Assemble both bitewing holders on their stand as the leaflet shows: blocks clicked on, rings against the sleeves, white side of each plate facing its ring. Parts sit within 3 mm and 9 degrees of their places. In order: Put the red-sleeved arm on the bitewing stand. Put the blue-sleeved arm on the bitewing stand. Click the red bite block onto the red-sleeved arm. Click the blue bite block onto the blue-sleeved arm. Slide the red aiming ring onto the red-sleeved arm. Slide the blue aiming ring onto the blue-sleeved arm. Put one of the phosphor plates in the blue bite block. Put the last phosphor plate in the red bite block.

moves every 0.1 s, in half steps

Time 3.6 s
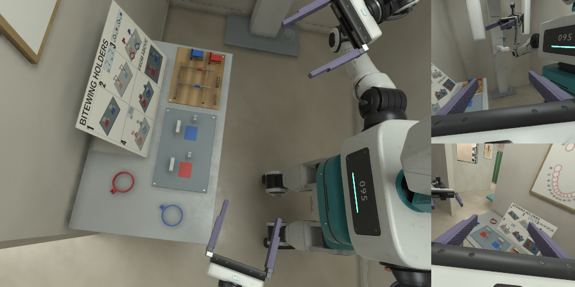C572 R561638351414529458453488588128e630688404 L543678260532509594595494468128e582711174

hold
B504500495
B513500481
B525499464
R496502502 L495502503 B536498449
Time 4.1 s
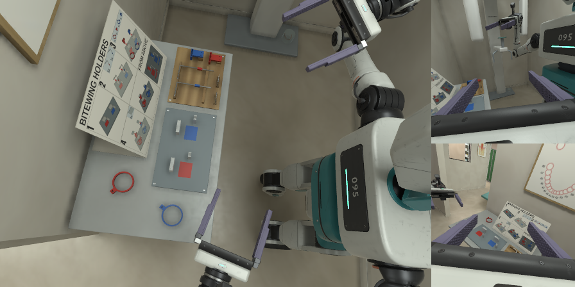C572 R561637358411529465460488591128e632688405 L535678268539509592592495461128e571711178

R497502504 B543498441
L499500503 B544498439
B540498443
B533498452
B523499467
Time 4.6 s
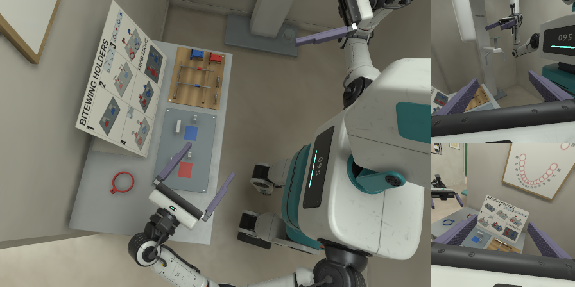C572 R559638376406529484480488597128e639688407 L515678295558509581581494442128e530711199

B510500485
R500498496 L502500495
hold
R502500499
hold
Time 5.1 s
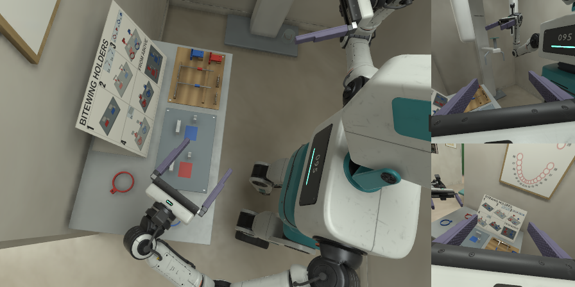C572 R559638377405529486482488598128e640688407 L514678296559509580581494442128e526711201

hold
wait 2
R496502502499500498500
R490508508498500496500
R484514513496502493500e496500502
R478522519494502489500e490500503
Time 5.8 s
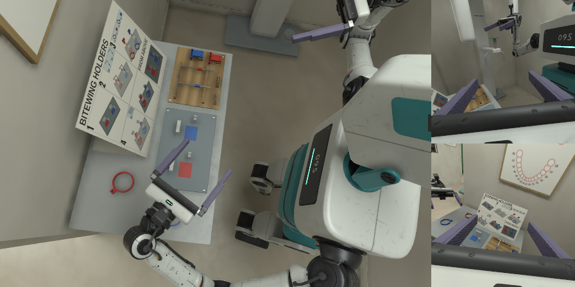C572 R557639378406532486482490598128e640688407 L514678296559509580581494442128e526711201

R471530523494504485500e491496505
R465538528493506483500e489496504
R462546530492506482500e486496503
R459556534492506477500e487496505
R458566535493508474500e487492505
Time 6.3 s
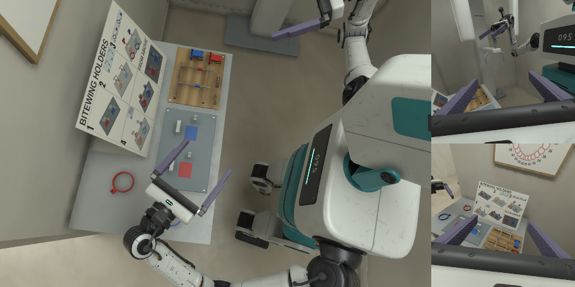C572 R547651386413547487485500599128e637687409 L514679296559509580581494442128e526711201

R458576537493510472500e487494505
R461584537494510469500e482494505
R466590537496510468500e482494505
R473596538500510466500e482494505
R481598536502512467500e489496504
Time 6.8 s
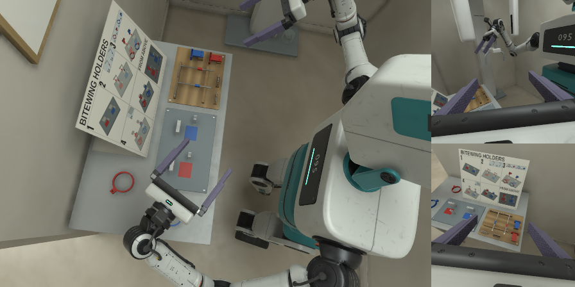C572 R537675397430571491495508600128e632685410 L514679296559509580581494442128e526711201

R489596534503512469500e490496503
R496594534503510469500e490496503
R501588531504510470500e490496503
R507580528505510472500e492496502
R511568524505508477500e494496501
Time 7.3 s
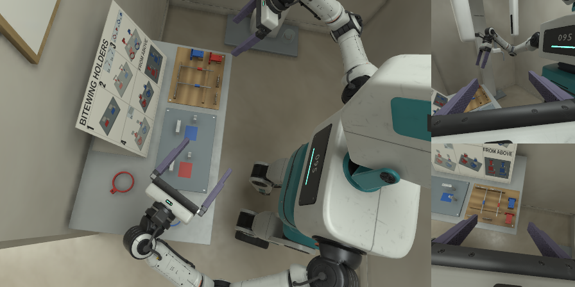C572 R536701406453588499507504600128e629684411 L514678296559509580581494442128e526711201

R512556521506506481500
R511546517505504484500
R509532513502504487500
R505518509
R502506504501500497500
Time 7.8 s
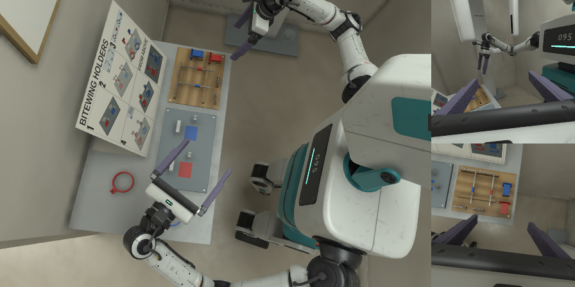C572 R539712410466594504511500599128e628684411 L514679296559509580581494442128e526711201

hold
hold
hold
R478512494500500500487 L491506491490494499500
R455526488500500500463 L479514479479488495500
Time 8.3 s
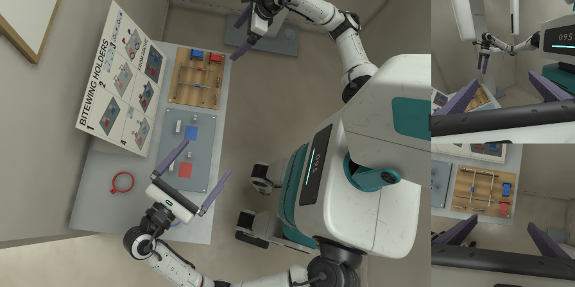C572 R537713410466594504511500599128e626684411 L513679295557511581582492443128e526710200

R430538481 L467522465466482492500
R412546478501500502460 L458528452452476488500
R402550476501500502460 L450534443442472486500
R402552476501500502460 L445538437438468486500
R402552476501500502460 L441540434439462488500
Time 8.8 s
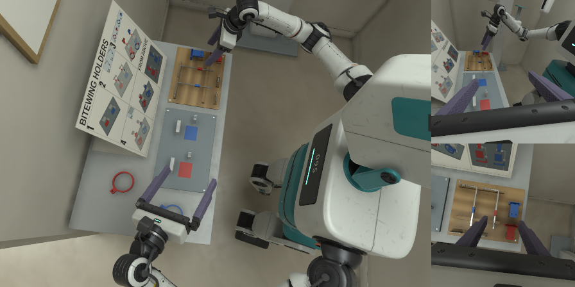C572 R513726404467594504511500599071e604695405 L501687281541544580589463475128e523696186

R408550478499500503460 L443540433441456489500
R426540481499500503479 L443540433447452490500
R449528487 L442538436450446493500
R475514496 L444538435451444495500
R493504499 L445538434452444497500
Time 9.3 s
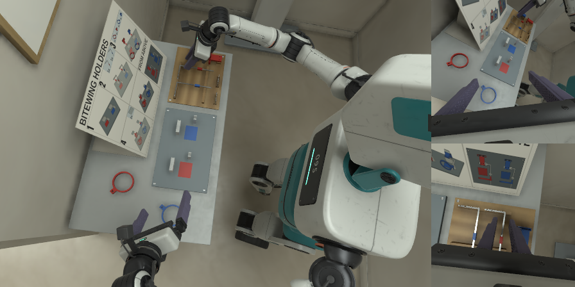C572 R496735399466594503511500599030e589698399 L485698263511579560581458540128e523683176

R498500501501500502500 L444538435457440501500
L443538433463438507500
L441538434469436510500
L443538438471436514500
L449534441474440514500
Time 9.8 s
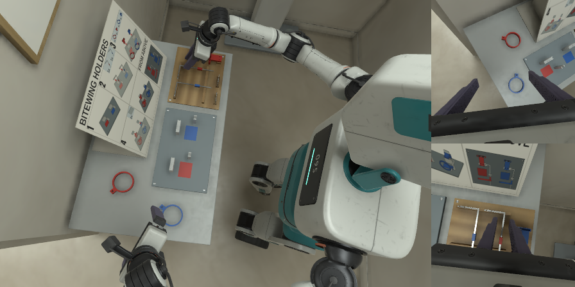C572 R496735399466594504511500599030e590698399 L469709245479594526542484589128e524678173

L458530448477446513500
L469522460482460510500
L479514475489474509500
L491508487
L498504496498498501500
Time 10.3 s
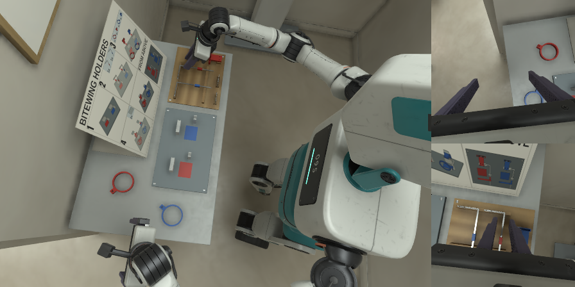C572 R496735400466594504511500599030e590698399 L461714235466594504511500599128e523679175

L500500500
hold
R500502500
R500516500
R498530501e502516492
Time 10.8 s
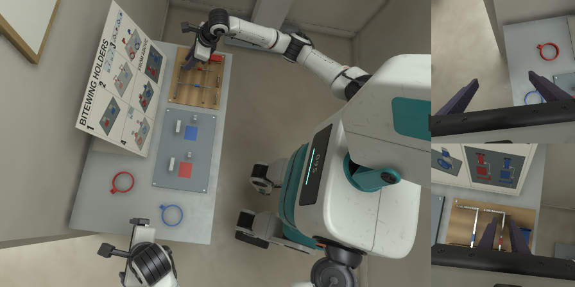C572 R496738400466594504511500599030e590698399 L461714235466594504511500599128e523679175

R498536501
R498532501500502500470
R499522503
hold
R500502500
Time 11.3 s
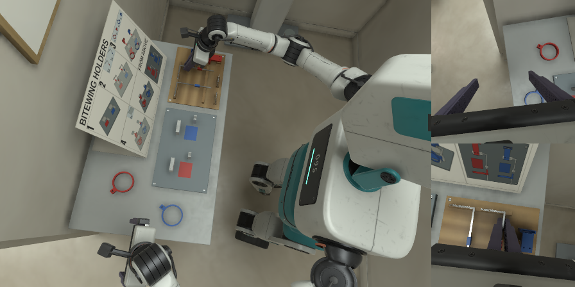C572 R496743400466594504512500599003e591701397 L461714235466594504511500599128e523679175

hold
hold
R500484500
R500464500
R501440497
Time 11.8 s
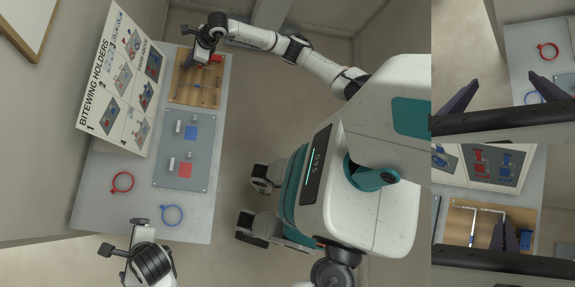C572 R496738400466594504512500599003e590700398 L461714235466594504511500599128e523679175

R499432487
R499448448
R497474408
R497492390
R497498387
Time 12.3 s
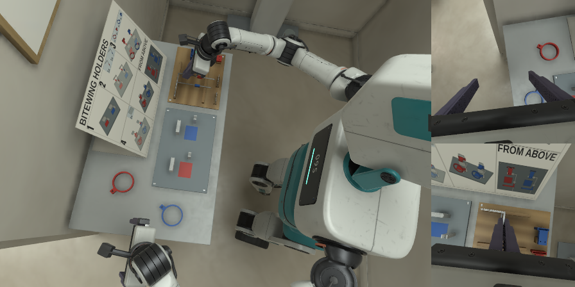C572 R495728379466594504512500599003e584699395 L461715235466594504511500599128e523679175

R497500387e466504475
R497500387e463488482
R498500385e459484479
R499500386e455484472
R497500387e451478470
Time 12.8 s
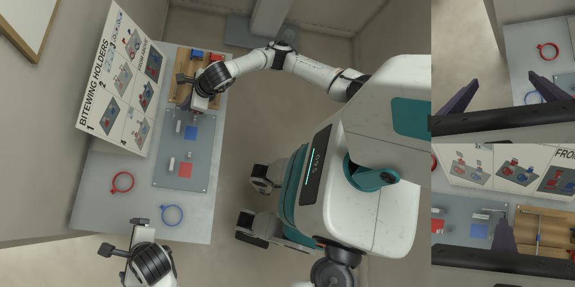C572 R495728348466594505512500599000e573697388 L461714235466594504511500599128e523679175

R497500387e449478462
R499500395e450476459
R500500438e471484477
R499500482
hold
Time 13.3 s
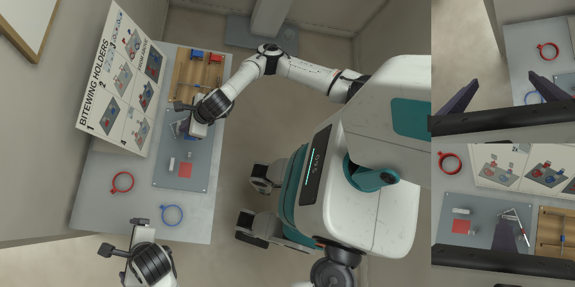C572 R494728330466594504512500599000e563692381 L461714235466594504511500599128e523679175

hold
hold
R500500500500500500530
hold
hold
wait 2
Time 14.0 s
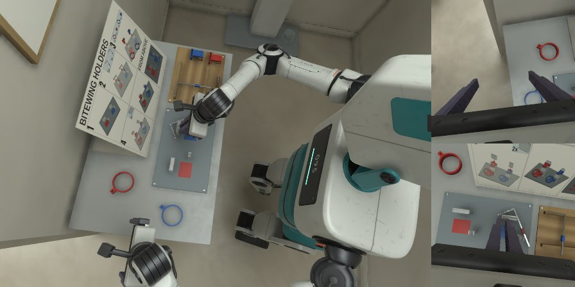C572 R494729330466594504512500599021e563692381 L461714235466594504511500599128e523679175

hold
hold
hold
R500502509500490496500
R502504520501480490495
R505508534503468485500
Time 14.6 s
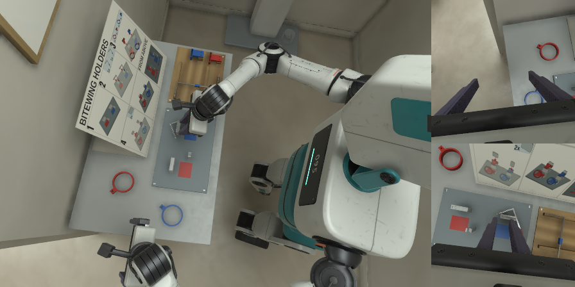C572 R494729332469595502504499600030e564691382 L461714235466594504511500599128e523679175

R506512545504458477491
R505510547503454476500
R505510545504454477500
R505516534503466485500
R503520521501480490500
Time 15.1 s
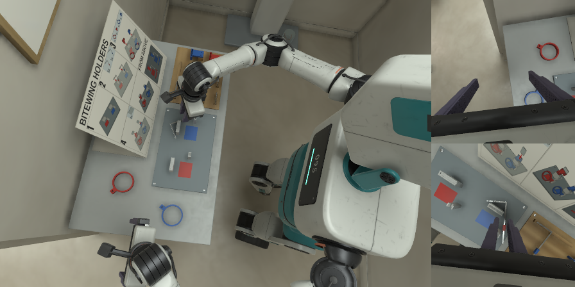C572 R496732344489599497466499594021e564686385 L461715235466594504511500599128e523679175

R503514510
hold
R500500500
hold
R500504500
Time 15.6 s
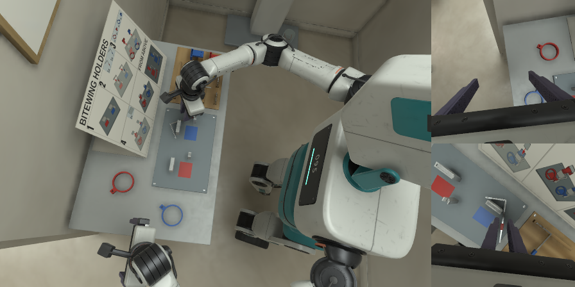C572 R496734345491600496462500593021e564686385 L461714235466594504511500599128e523679175

R500518500
R500536500
R498542501
R499538503501498502479
R501526502
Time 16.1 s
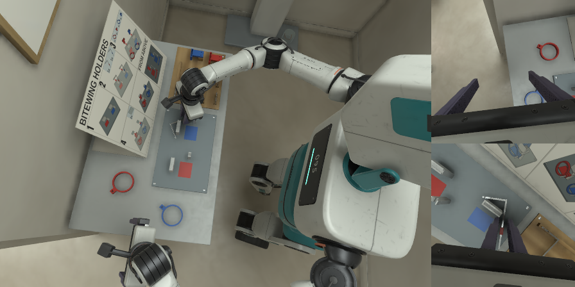C572 R496744345490599497461499592021e566690385 L461714235466594504511500599128e523679175

R500510500500500500500
hold
hold
hold
R500482500
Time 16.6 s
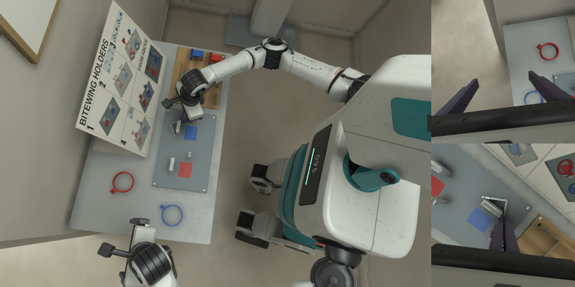C572 R496744345491600497462499592003e566690385 L461714235466594504511500599128e523679175

R500466500
R500458500
R500456500
R501452502
R502452512500504500500e496470509
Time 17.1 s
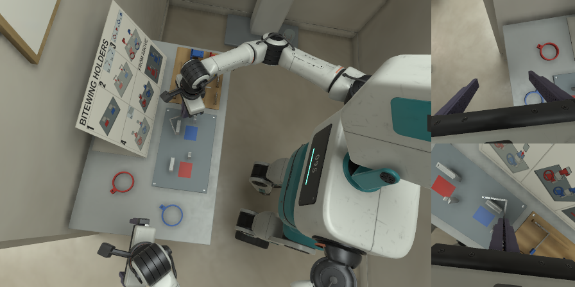C572 R496733345490599497462499592003e564685386 L461715235466594504511500599128e523679175

R507468553500514500500e517468532
R511488594500526500500
R513498611498530501500
R515502615499530503500
R515500615501532502500
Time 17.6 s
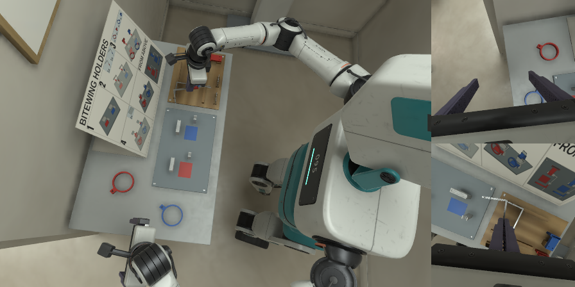C572 R500728372489599499486500599003e574681397 L461714235466594504511500599128e523679175

R515500615501532502500
R513504611501530502500
R513514602501526502500
R510534572501518502500
R506552540501510502500
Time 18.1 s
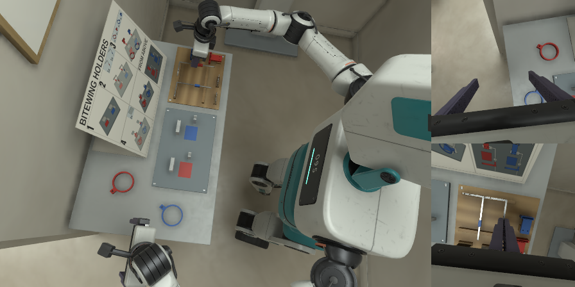C572 R503734398487599501510500600003e585680404 L461714235466594504511500599128e523679175

R501554518501506502500
R500546504
R500528500
hold
hold
hold
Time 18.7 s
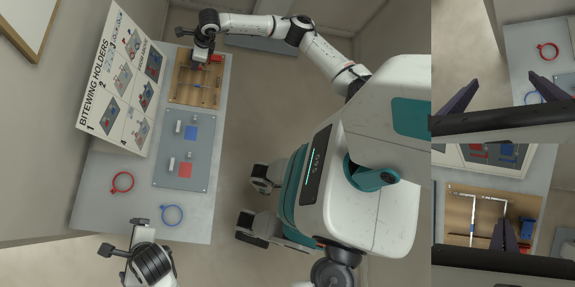C572 R503742399487599502512500599003e587684404 L461714235466594504511500599128e523679175

R500500500500500500517
hold
hold
hold
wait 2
R499492498
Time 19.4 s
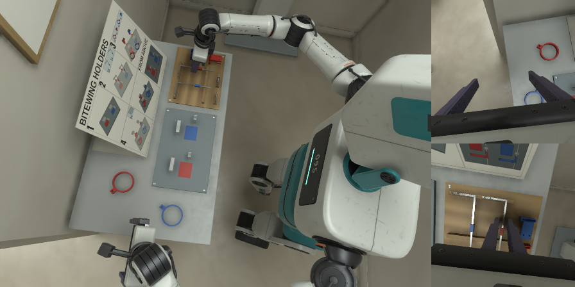C572 R503742399487599502512500599020e587684404 L461714235466594504511500599128e523679175

R496478500500500504500
R485470502502500512507
R471474505504500523500
R466480505503500526503
R472486504501500522500
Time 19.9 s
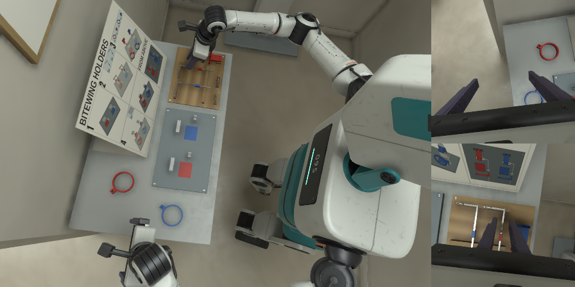C572 R498736400472596504512500599030e590683406 L461714235466594504511500599128e523679175

R481492503502500515500
hold
hold
hold
R500516500
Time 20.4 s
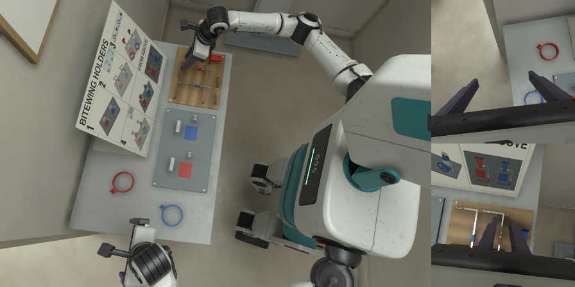C572 R495735400466594504512500599030e592683406 L461714235466594504511500599128e523679175

R502534499
R502540499
R500534500500500500470
R499522498
R499508498
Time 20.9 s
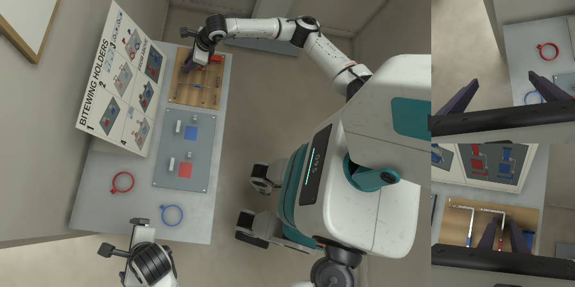C572 R495743400466594504512500599022e593686405 L461714235466594504511500599128e523679175

hold
hold
hold
R500484500
R500464500
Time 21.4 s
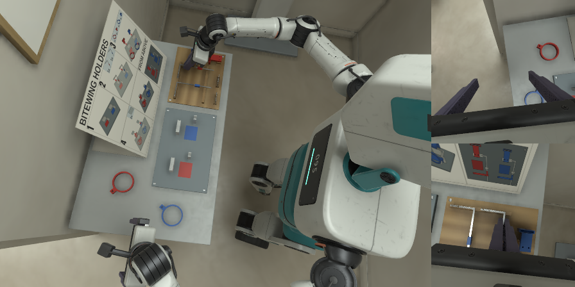C572 R496742400466594504512500599003e593686406 L461715235466594504511500599128e523679175

R500442496
R499432487
R500448450
R499474407
R498492389
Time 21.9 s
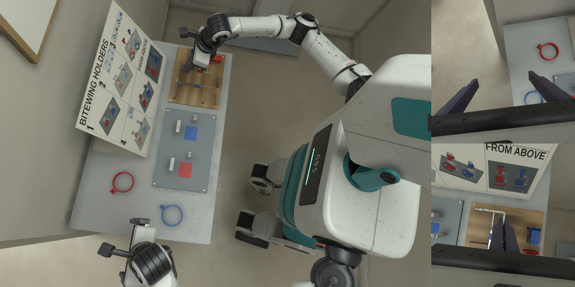C572 R495728386466594505512499599003e589682405 L461714235466594504511500599128e523679175

R498498389
R498500389
R497500387
R499500386
R499500386
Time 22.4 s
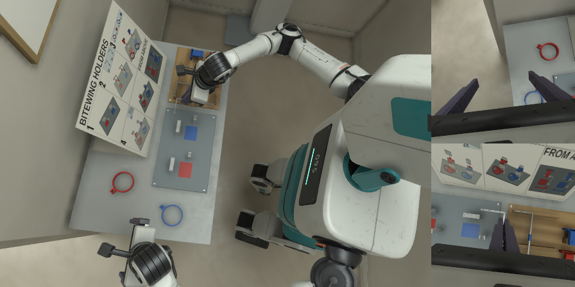C572 R495728354466594505512499599003e576686397 L461714235466594504511500599128e523679175

R497500387
R499500386
R499500386
R498500389
R499502391
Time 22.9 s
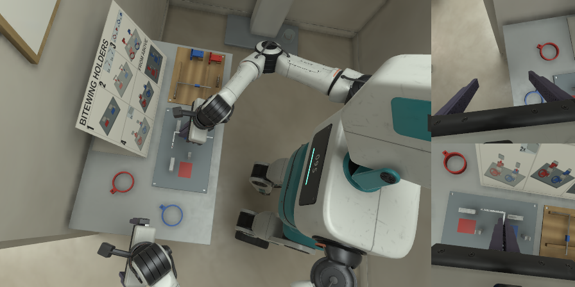C572 R494728323466594505512499599003e560688380 L461714235466594504511500599128e523679175

R499508398498498501500
R500522429
R500534466
R500526488
hold
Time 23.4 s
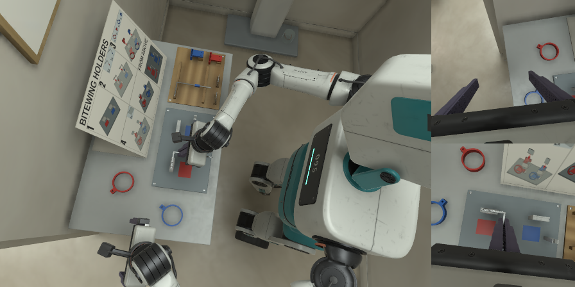C572 R494734309466594504511500599003e555690369 L461714235466594504511500599128e523679175

hold
hold
R501506502
R503512501
R503512501
R500508500
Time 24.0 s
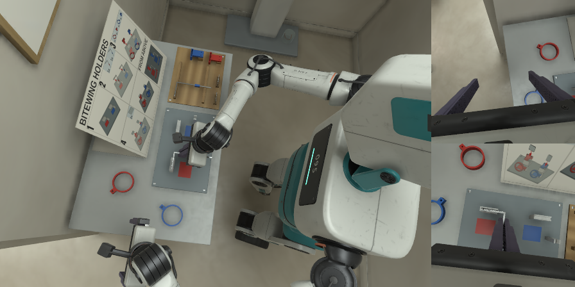C572 R495736310466594504511500599003e556691369 L461714235466594504511500599128e523679175

R498504501
R498502501
R498504501
R496504502501502497500
R498504501
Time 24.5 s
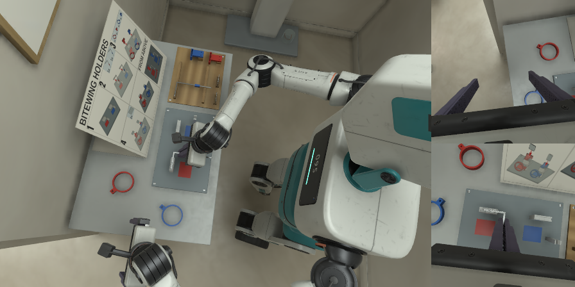C572 R494737310467594504512500599003e555691369 L461714235466594504511500599128e523679175

R500504500502500499500
R504502498504500500500
R506502499507500501500
hold
hold
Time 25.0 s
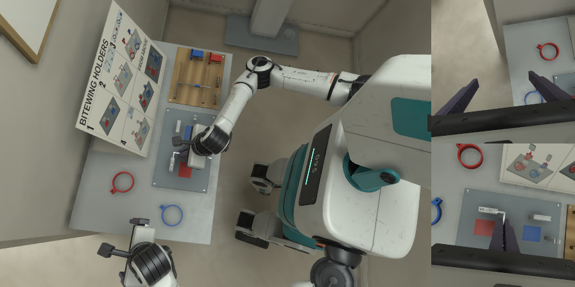C572 R494737310466594507512497599003e555691368 L461715235466594504511500599128e523679175

R504502498499498498513
hold
hold
hold
R502498499500500500503
R500482500
